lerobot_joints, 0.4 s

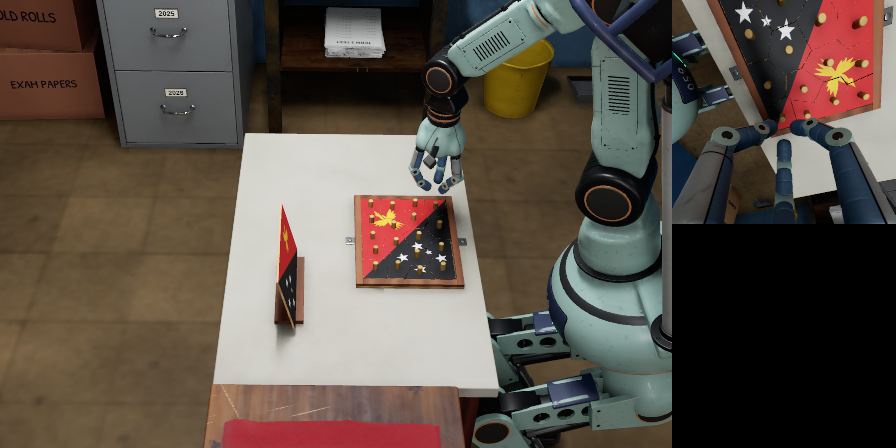R joints 27 -9 134 9 43 16, 281 -129 81, 0 -1 -100, 66 -75 1, 18, tips 0 -17 146, 14 8 147, -14 8 146. Torso joints 22. Base. Camera 486 1253 1178, -1 -75 -66, -100 0 1
{"j1.pos": 26.9, "j2.pos": -9.4, "j3.pos": 134.2, "j4.pos": 8.8, "j5.pos": 42.7, "j6.pos": 15.7, "grip.pos": 12, "thumb_x.pos": 0.0, "thumb_y.pos": -17.0, "thumb_z.pos": 146.3, "index_x.pos": 14.5, "index_y.pos": 8.4, "index_z.pos": 146.6, "middle_x.pos": -14.3, "middle_y.pos": 8.5, "middle_z.pos": 146.2, "t1.pos": 21.7, "forward.pos": 0.0, "left.pos": 0.0, "turn_left.pos": 0.0}

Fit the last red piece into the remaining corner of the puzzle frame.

{"j1.pos": 23.5, "j2.pos": -15.6, "j3.pos": 126.8, "j4.pos": 6.3, "j5.pos": 56.0, "j6.pos": 21.9, "grip.pos": 12, "thumb_x.pos": 0.0, "thumb_y.pos": -16.4, "thumb_z.pos": 147.0, "index_x.pos": 14.3, "index_y.pos": 7.8, "index_z.pos": 146.0, "middle_x.pos": -13.6, "middle_y.pos": 8.2, "middle_z.pos": 145.9, "t1.pos": 21.7, "forward.pos": -0.2, "left.pos": 0.2, "turn_left.pos": 0.0}
